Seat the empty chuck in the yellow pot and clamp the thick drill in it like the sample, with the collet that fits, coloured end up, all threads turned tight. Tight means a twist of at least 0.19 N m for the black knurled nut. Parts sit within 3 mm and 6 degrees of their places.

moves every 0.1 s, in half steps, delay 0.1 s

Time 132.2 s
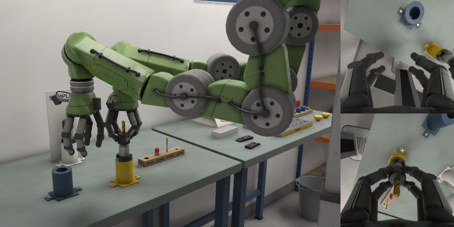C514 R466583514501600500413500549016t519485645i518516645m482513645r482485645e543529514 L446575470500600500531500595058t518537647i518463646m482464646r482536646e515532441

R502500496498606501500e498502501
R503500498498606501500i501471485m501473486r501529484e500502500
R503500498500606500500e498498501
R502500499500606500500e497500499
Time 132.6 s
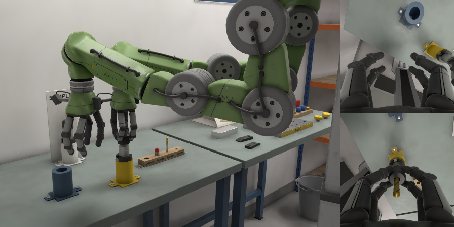C514 R466583514500600500485501599016t519485645i518516645m482513645r482485645e543529514 L446575470500600500531500595058t518537647i518463646m482464646r482536646e515532441

R502500499500598500500t498519491i501470485m501473486r501529485
R502500499500560500500i501470485m501473486r501529485e497500499 Le497498502
R502500499500522500500i501470485m501473486r501529485
Ri501470485m501473486r501529485
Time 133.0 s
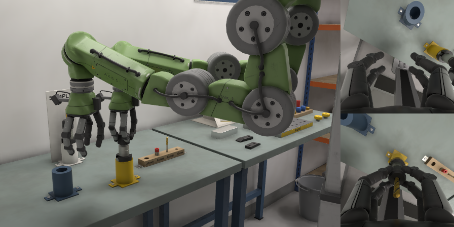C514 R466583513500600500532500595016t519485645i518516645m482514645r482485645e543529514 L446575470500600500531500595058t518537647i518463646m482464646r482536646e515532441

Ri501470485m501473486r501529485
Rt499515494i501477490m501479491r501522490
R503500501500496500500t500505498i500492497m500493497r500508497
Rt500499500i500501500m500501500r500499500
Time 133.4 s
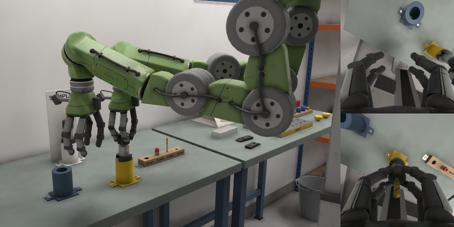C514 R466583513500600500532500595017t519484646i518517646m482514646r482485646e543528514 L446575470500600500531500595058t518537647i518463646m482464646r482536646e515532441

R502498499500496500500t500499500m500501500r500499500
R503498501500494500500t499498500i500501500m500501500r500499500
R503498501500494500500t499498500i500501500m500501500r500499500
R503498501500488500500t499494500i500505500m500507500r500494500
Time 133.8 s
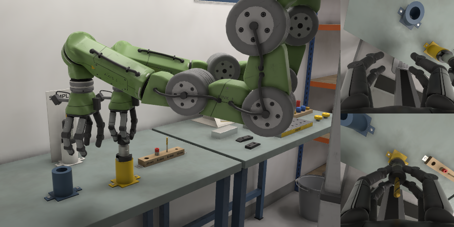C514 R466583513501600500527500596023t519481646i518520646m482517646r482482646e543528514 L446575470500600500531500595058t518537647i518463646m482464646r482536646e515532441

R503498501500454500500t499492500i500507500m500509500r500492500
R503498501501414502500t499492500i500507500m500510500r500492500
R503496501499398503500t500497501i500503501m500505501r500496501
R503498501500396500500
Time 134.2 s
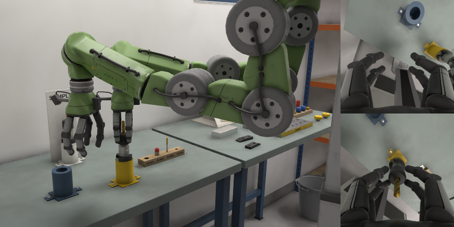C514 R466582513500600500474500597037t518473646i518526646m482526646r482475646e543531514 L446575470500600500531500595058t518537647i518463646m482464646r482536646e515532441

R503498501500394500500i500499500m500499500e491522501 Le498498501
R502498499500394500500t500501500i500499500m500499500
R503498501500396500500
R503498501500396500500
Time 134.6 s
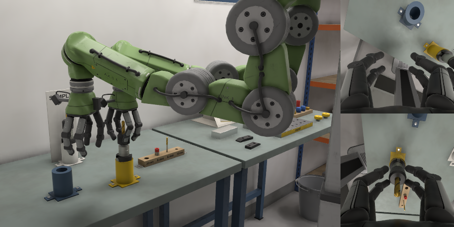C514 R466582513500600500412500548035t519475647i518525647m482525647r482475647e542535514 L446575470500600500531500595058t518537647i518463646m482464646r482536646e515532441

R503500501500394500500e491522501 Le497498502
R503498501500394500500
R503498501500396500500
R503498501500396500500
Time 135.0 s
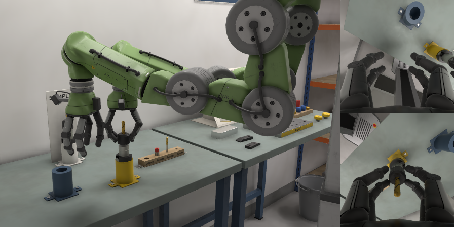C514 R466582513500600500405500470035t519475647i518525647m482525647r482475647e541539514 L446575470500600500531500595058t518537647i518463646m482464646r482536646e515531441

R503500501500394500500
R504500500500396500500e497504499
R504498500500396500500
R503498501500394500500e496502500
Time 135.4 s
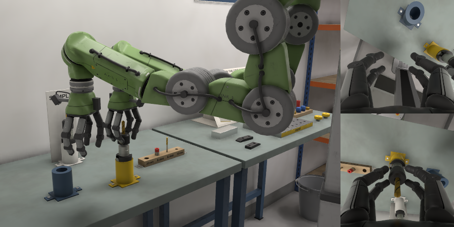C514 R466582513500600500455500410035t519475647i518525647m482525647r482475647e541541514 L446575470500600500531500595058t518537647i518463646m482464646r482536646e515531441

R503500501500394500500e497500502
R503498501500394500500e498498501
R503498501500396500500
R503498501501396502500
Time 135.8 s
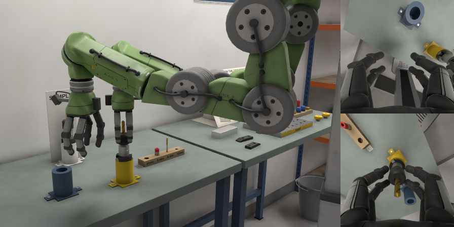C514 R466582513500600500534500406035t519475647i518525647m482525647r482475647e540542514 L446575470500600500531500595058t518537647i518463646m482464646r482536646e516531441

R503498501501396502500
R504498500500394500500
R503498501500394500500
R503498501500394500500
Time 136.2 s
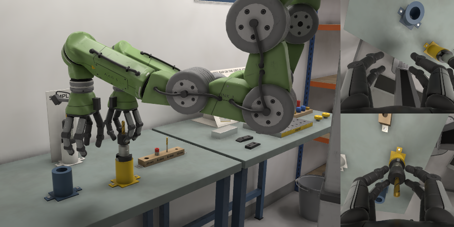C514 R466582513500600500592500460035t519475647i518525647m482525647r482475647e540545514 L446575470500600500531500595058t518537647i518463646m482464646r482536646e516531441

R503498501500396500500
R503498501500396500500
R503498501500396500500
R504498500500402500500
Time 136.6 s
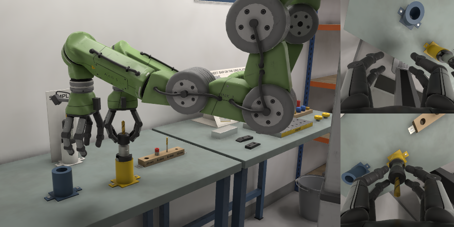C514 R466582513500600500592500538035t519475647i518525647m482525647r482475647e538547514 L446575470500600500531500595058t518537647i518463646m482464646r482536646e516531441

R503498501501440502500
R503500501500480500500
Re512464500
Re513466502
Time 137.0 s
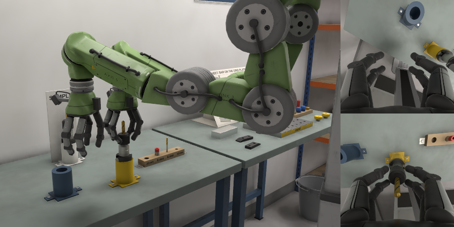C514 R466582513501600500579500562035t519475647i518525647m482525647r482475647e538547514 L446575470500600500531500595058t518537647i518463646m482464646r482536646e516531441

hold
R504498500
Rt500503500i500497500m500497500r500504500
R504498500498502501500t500509500i500492500m500492500r500509500
R503498501498504501500t500502499i500498499m500498499r500503499
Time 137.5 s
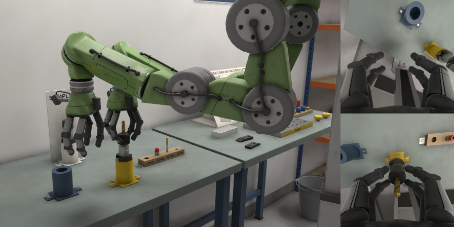C514 R466582513500600499579500561026t519480647i518521647m482521647r482479647e538547514 L446575470500600500531500595058t518537647i518463646m482464646r482536646e516531441

R503500501501504502500t500507498i500490497m500490497r500511497
R503500501501504502500t500501500i500496500m500497500r500504500
R503498501500506500500t500498501i500497501m500497501
R503498501500512500500t500500501i500499500m500500501r500501500
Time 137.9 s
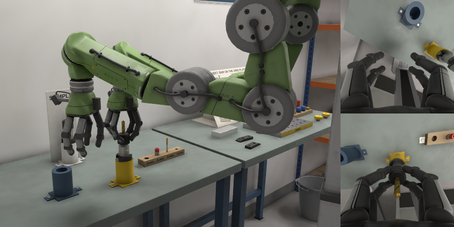C514 R466582513500600500582500557023t519480647i518519647m482518646r482483647e539548514 L446575470500600500531500595058t518537647i518463646m482464646r482536646e516531441

R503500501500548500500t500507498i500491497m500491497r500510496
R503502501500586500500t500512496i500485494m500485494r500516493
R503500501500602500500t500512495i500483493m500483493r500517493
R506500501500604500500t500512495i500481492m500482492r500519492
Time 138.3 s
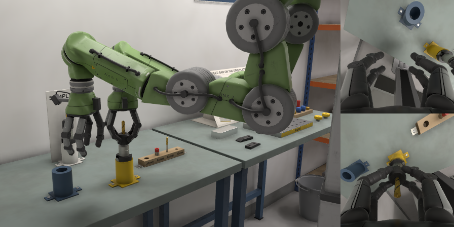C514 R466583513500600500600500507017t519483646i518517645m482516645r482485645e539545514 L446575470500600500531500595058t518537647i518463646m482464646r482536646e515531441

R506500501500606500500t500512495i500481492m500482492r500520491
R503498501500606500500
R503498501500606500500
R506498501500606500500
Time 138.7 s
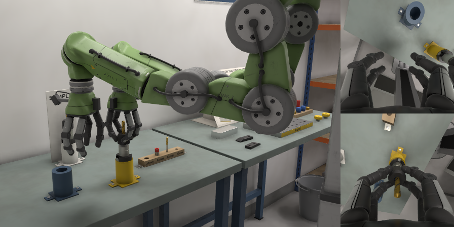C514 R466583513500600500574500433017t519484646i518516645m482515645r482485645e541541514 L446575470500600500531500595058t518537647i518463646m482464646r482536646e516531441

R506498501500606500500
R504500500500606500500
R504498500500606500500
R504498500500606500500
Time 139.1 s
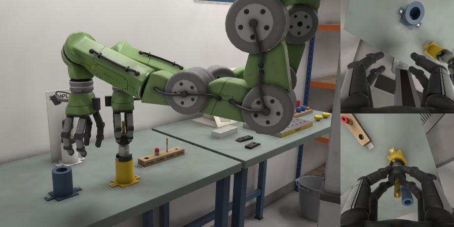C514 R466583513500600501502501400016t519484646i518516645m482515645r482485645e542536514 L446575470500600500531500595058t518537647i518463646m482464646r482536646e516531441

R504498500498606501500
R504500500498606501500
R504500500500606500500
R504498500500604500500
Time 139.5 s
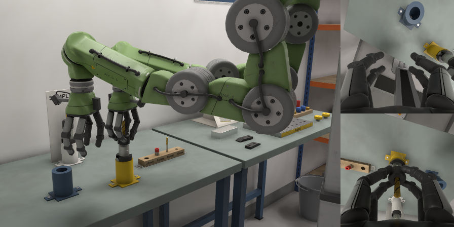C514 R466583514500600500429500430016t519484645i518516645m482515645r482485645e543532514 L446575470500600500531500595058t518537647i518463646m482464646r482536646e516531441

R504498500500606500500
R504498500500606500500e498488501
R504498500500606500500e498498501
R504498500498606501500e498502501
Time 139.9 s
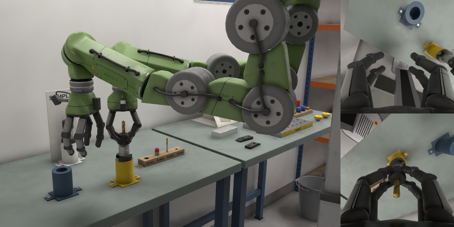C514 R466583514501600501400501504016t519484645i518516645m482515645r482485645e543529514 L446575470500600500531500595058t518537647i518463646m482464646r482536646e516531441

R503498498498604501500
R503498498500606500500e497500499 Le497498502
R503498498500606500500
R503498498500602500500e498506501 Le497498502
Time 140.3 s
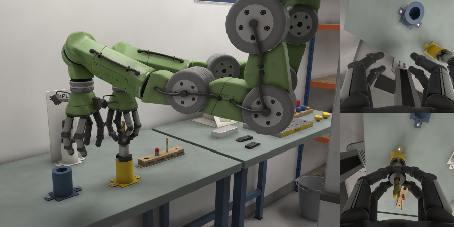C514 R466583514501600500433501575016t519484645i518516645m482515645r482486645e543528514 L446575470500600500531500595058t518537647i518463646m482464646r482536646e516531441

R503498498500584500500
R503498501500562500500
R503498501501534502500
R503498498501512502500
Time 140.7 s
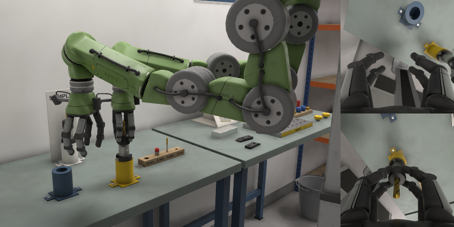C514 R466583514500600500474500596016t519483646i518516645m482516645r482486645e543528514 L446575470500600500531500595058t518537647i518463646m482464646r482536646e516531441

hold
Rt499512495i501482492m501482492r501518492
Rt499509496i501486494m501486494r501514494
R503498501500504500500t500503499i500495498m500495498r500505498
R503498501500502500500t500499500i500501500m500501500r500499500
R503498501500500500500m500501500r500499500
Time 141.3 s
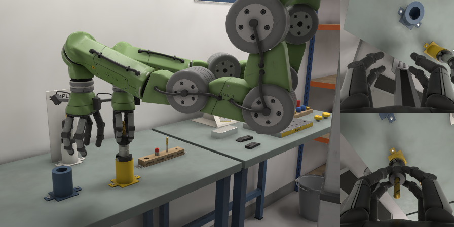C514 R466583513500600500473500596018t519483646i518516645m482517645r482486645e543528514 L446575470500600500531500595058t518537647i518463646m482464646r482536646e516531441

R503494501500500500500t500498500i500502500m500501500r500498500
R503470501500500500500t500498500i500502500m500501500r500498500e494492501
R503440501t500494500i500506500m500505500r500492500e491482501
R504414502t500488500i500513500m500513500r500485500e486466504
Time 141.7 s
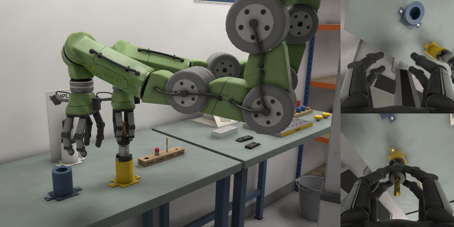C514 R466579513500600500472500596023t519480646i518519646m482519646r482483646e543526514 L446575470500600500531500595058t518537647i518463646m482464646r482536646e516531441

R504404514t500488501i500513501m500514501r500484501e485456507 Le498500501
R502420546m500510501r500489501e485460521 Le497504502
R502446576
R501464598
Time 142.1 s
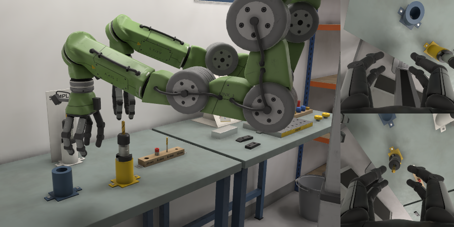C514 R466561520500600500472500596048t519468647i518532647m482532647r482468647e541518518 L446575470500600500531500595058t518537647i518463646m482464646r482536646e515531441

R502476602
R502496581
R504510552
R506508525
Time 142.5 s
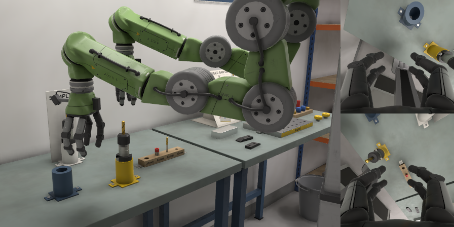C514 R466558539501600499472501596049t519468647i518533647m482532647r482467647e539516525 L446575470500600500531500595058t518537647i518463646m482464646r482536646e516531441

hold
hold
hold
hold
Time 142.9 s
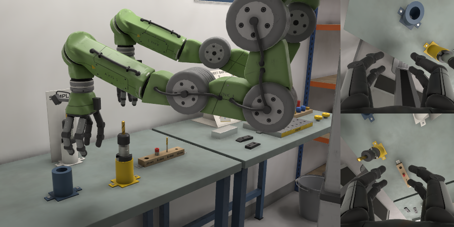C514 R466559541500600500472500596049t519468647i518533647m482532647r482467647e539517526 L446575470500600500531500595058t518537647i518463646m482464646r482536646e516531441

hold
R501500502
hold
hold
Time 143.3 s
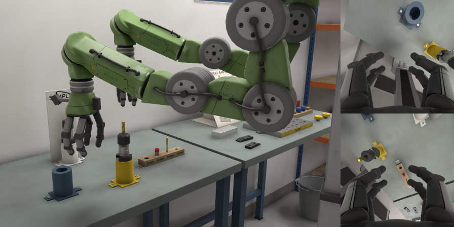C514 R466559541500600500472500596049t519468647i518533647m482532647r482467647e539517526 L446575470500600500531500595058t518537647i518463646m482464646r482536646e516531441

hold
hold
hold
hold
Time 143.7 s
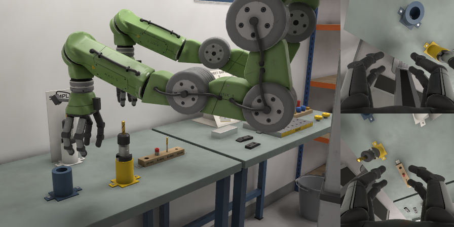C514 R466559541500600500472500596049t519468647i518533647m482532647r482467647e539517526 L446575470500600500531500595058t518537647i518463646m482464646r482536646e516531441

hold
hold
hold
hold
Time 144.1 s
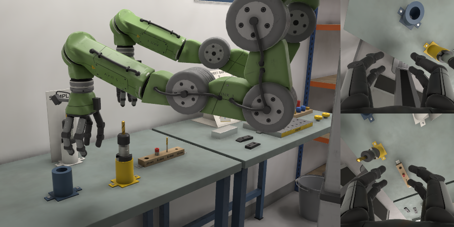C514 R466559541500600500472500596049t519468647i518533647m482532647r482467647e539517526 L446575470500600500531500595058t518537647i518463646m482464646r482536646e516531441

done
